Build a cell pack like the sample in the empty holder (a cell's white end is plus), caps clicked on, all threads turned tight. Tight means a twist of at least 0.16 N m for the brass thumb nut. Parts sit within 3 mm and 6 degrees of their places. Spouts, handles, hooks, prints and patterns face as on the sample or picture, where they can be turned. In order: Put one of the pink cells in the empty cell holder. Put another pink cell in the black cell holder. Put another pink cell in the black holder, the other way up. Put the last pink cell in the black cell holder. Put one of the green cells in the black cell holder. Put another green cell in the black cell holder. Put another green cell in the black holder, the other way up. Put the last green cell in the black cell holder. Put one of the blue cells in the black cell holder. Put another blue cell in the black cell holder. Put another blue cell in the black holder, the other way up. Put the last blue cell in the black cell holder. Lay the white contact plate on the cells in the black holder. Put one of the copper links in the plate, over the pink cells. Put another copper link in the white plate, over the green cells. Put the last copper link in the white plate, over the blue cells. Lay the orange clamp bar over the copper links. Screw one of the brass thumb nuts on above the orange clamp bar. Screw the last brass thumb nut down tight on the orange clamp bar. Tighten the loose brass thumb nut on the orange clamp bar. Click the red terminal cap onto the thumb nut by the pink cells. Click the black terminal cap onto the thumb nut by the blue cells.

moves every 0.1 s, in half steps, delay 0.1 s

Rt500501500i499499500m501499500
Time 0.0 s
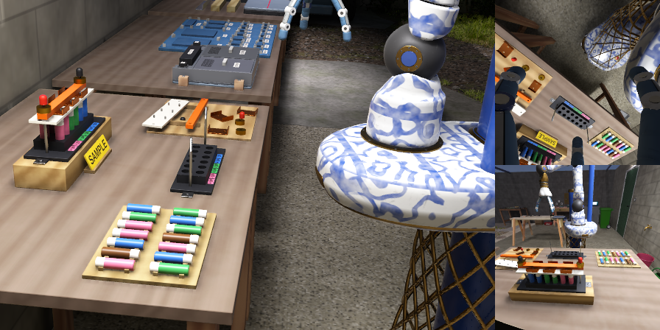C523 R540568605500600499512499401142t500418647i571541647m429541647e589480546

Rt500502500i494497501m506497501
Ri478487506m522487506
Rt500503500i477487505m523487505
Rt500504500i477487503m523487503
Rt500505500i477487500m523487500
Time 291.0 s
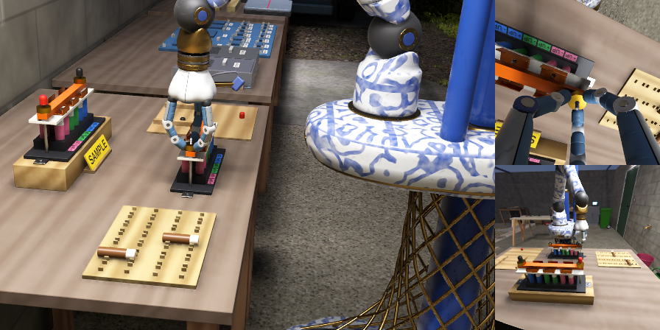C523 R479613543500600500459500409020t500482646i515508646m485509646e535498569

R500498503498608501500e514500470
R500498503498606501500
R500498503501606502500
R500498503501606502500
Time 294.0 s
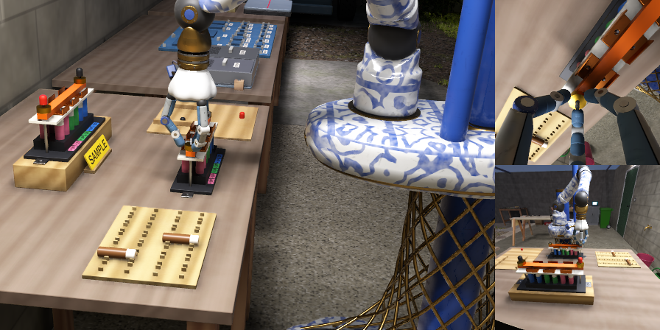C523 R479614543500600500600500503024t500480647i517510647m482510647e549509536

R500498500500442500500t500492500i508505500m493504500
R501500502502412499500t500492500i509505500m493504500e494486521
R501500502502396499500t500494501m494503500
R500500500502396499500
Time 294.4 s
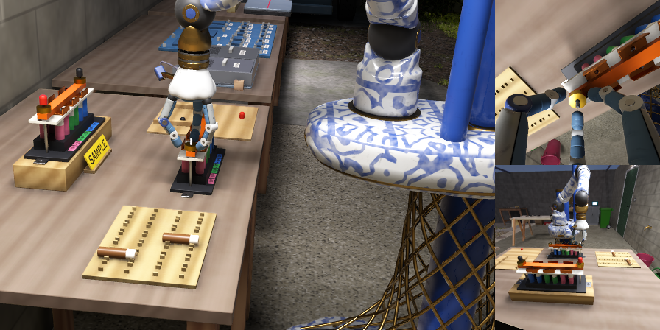C523 R479613544500600500586500551040t500472646i524514647m476514646e547506540

R500500500502394499500
R500500500500394497500
R500500500500394497500
R500500500500396500500
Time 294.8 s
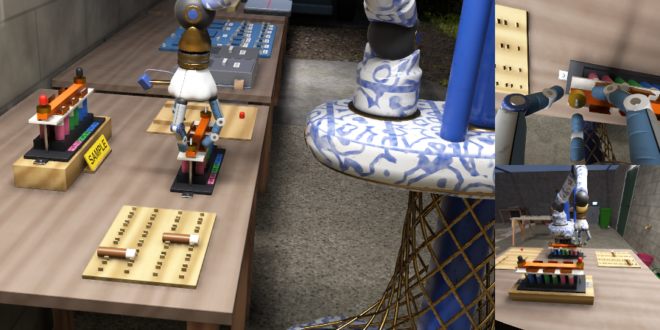C523 R479613543500600500525500597044t500470647i526515647m474515646e544502547

R500498500500396500500
R501500502502396499500
R498500501502394499500
R500500500500394497500e489494524
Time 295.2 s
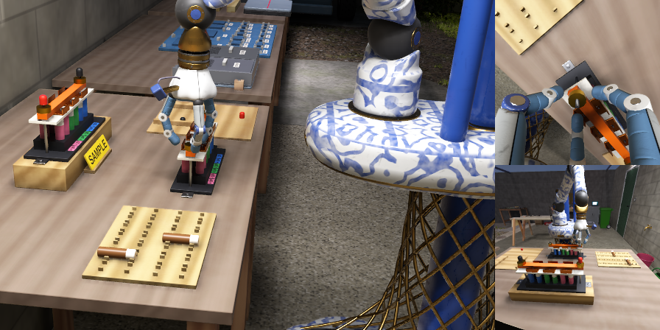C523 R479613543500600500449499586044t500470647i526515647m474515646e542500554

R501498502500396497500
R500500500502396499500
R500500500502394499500
R500500500500396497500
